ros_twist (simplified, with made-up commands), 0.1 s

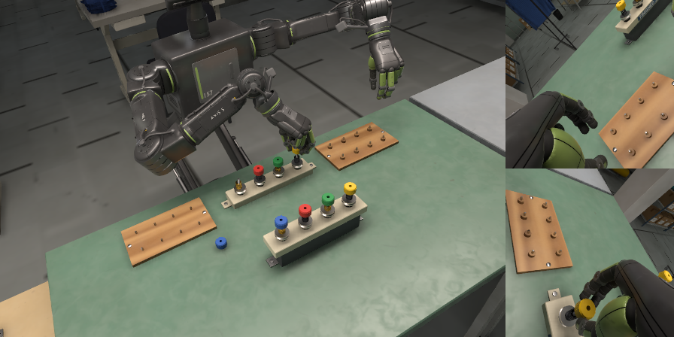R 488 13 95, -1 0 -100, 78 62 -1, 19, tips 14 30 124, 24 65 126, 6 64 125, -10 43 56, -22 42 50. L 489 312 150, 0 0 -100, -93 36 0, 37, tips 16 -21 124, 23 -73 126, 6 -73 125, -10 -40 66, -21 -39 59. Base. Camera 1113 -468 743, -65 35 -67, 55 83 -10

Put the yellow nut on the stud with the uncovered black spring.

right_twist: {linear: {x: -0.003, y: -0.001, z: -0.024}, angular: {x: 0.00, y: 0.00, z: 0.00}}
right_gripper: {position: 0.004}
right_thumb: {thumb_x: 0.007, thumb_y: 0.010, thumb_z: -0.004}
right_index: {index_x: 0.000, index_y: 0.000, index_z: 0.000}
right_middle: {middle_x: -0.006, middle_y: -0.005, middle_z: -0.009}
right_ring: {ring_x: 0.000, ring_y: 0.000, ring_z: 0.000}
right_little: {little_x: 0.000, little_y: 0.000, little_z: 0.000}
left_twist: {linear: {x: 0.000, y: 0.000, z: 0.000}, angular: {x: 0.00, y: 0.00, z: 0.00}}
left_gripper: {position: 0.037}
left_thumb: {thumb_x: 0.000, thumb_y: 0.000, thumb_z: 0.000}
left_index: {index_x: 0.000, index_y: 0.000, index_z: 0.000}
left_middle: {middle_x: 0.000, middle_y: 0.000, middle_z: 0.000}
left_ring: {ring_x: 0.000, ring_y: 0.000, ring_z: 0.000}
left_little: {little_x: 0.000, little_y: 0.000, little_z: 0.000}
cmd_vel: {linear: {x: 0.000, y: 0.000}, angular: {z: 0.00}}
